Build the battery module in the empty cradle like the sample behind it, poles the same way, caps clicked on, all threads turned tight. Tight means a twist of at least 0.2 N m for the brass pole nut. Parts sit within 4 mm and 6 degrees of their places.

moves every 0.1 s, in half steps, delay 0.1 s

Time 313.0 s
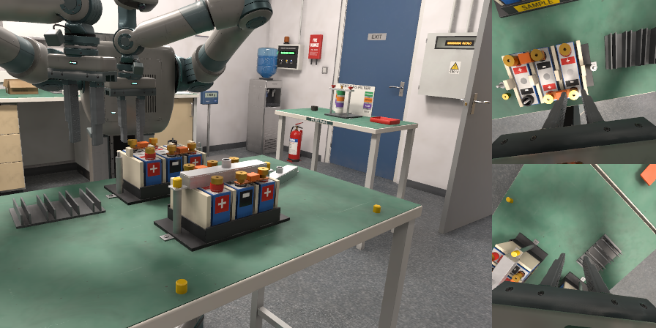C515 R418547451500600500405500530044e334481460 L422561523500600501428500431035e501465532

L501498502500386500500
hold
L501498502500476500500
hold
hold
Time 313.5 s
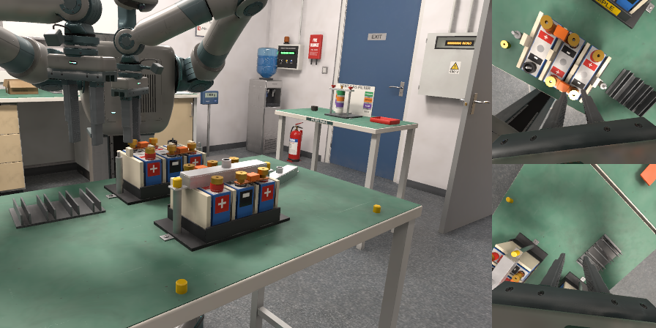C515 R418547451500600500405500530044e334481460 L422560523500600500481500402035e498457536

hold
hold
L499498504500550500465
L501500504500600500500e522540483
L501500504500638500500
L501500504500650500500
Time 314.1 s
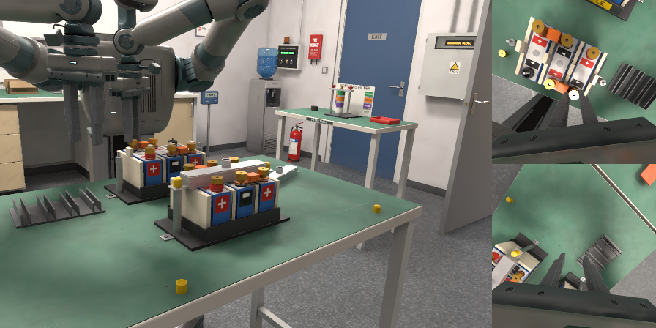C515 R418547451500600500405500530044e334481460 L422560523500600501460501408024e499459535

L501500502498654501500
L501500502501654502500
L501500502501654502500
L500500500501654502500e519560480
L500500500499654502500
